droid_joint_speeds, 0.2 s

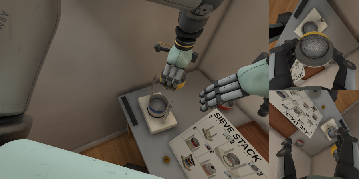R joints 153 45 -116 136 -74 44 87, 355 -200 392, 1 0 -100, 0 100 0, 126, tips 0 -75 145, 23 74 147, 0 74 147, -23 74 147. L joints 124 -1 -114 86 -68 36 -19, 514 -53 304, -1 -1 -100, 96 -27 -1, 96, tips 0 58 145, 23 -51 147, 0 -56 146, -23 -51 147. Torso joints 751. Base. Camera 127 17 690, 59 14 -80, 24 -97 0

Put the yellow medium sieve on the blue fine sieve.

[0.00, -0.03, 0.02, 0.01, 0.01, 0.01, 0.04, 0.00, 0.000, 0.000, 0.000, 0.000, 0.000, 0.000, 0.000, 0.000, 0.000, 0.000, 0.000, 0.000, -0.28, 0.04, -0.08, 0.16, 0.21, -0.38, -0.03, 0.36, 0.000, 0.000, 0.000, 0.000, 0.000, 0.000, 0.000, 0.000, 0.000, 0.000, 0.000, 0.000, 0.000, 0.000, 0.000, 0.00]
